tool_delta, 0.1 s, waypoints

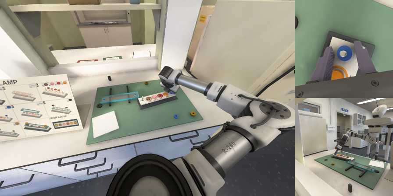R 171 462 521, 33 86 40, 77 0 -64, 35. Base. Head 3 46. Camera 517, 0 71 70, 100 0 0

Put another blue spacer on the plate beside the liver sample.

R513507465500500500504 B500500500 E501500
